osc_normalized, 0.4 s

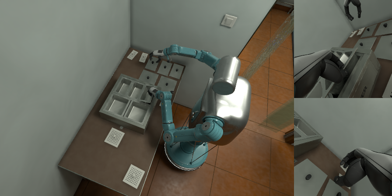R 579 -340 208, 21 0 -98, 98 0 21, 39, tips 15 19 124, 21 74 125, 4 74 125. L 478 -41 140, 9 -10 -99, -89 44 -13, 0, tips 20 -45 120, 19 -58 122, 5 -53 117. Base. Camera 328 754 1426, 12 -50 -86, -93 -35 7

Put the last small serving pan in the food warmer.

[0.000, 0.000, 0.000, 0.000, 0.000, 0.000, 0.18, 0.000, 0.000, 0.000, 0.000, 0.000, 0.000, 0.000, 0.000, 0.000, -0.020, -0.001, -0.017, 0.127, 0.181, 0.000, 0.96, -0.002, 0.077, 0.032, -0.002, -0.063, 0.019, -0.001, -0.054, 0.020, 0.000, 0.000, 0.000]
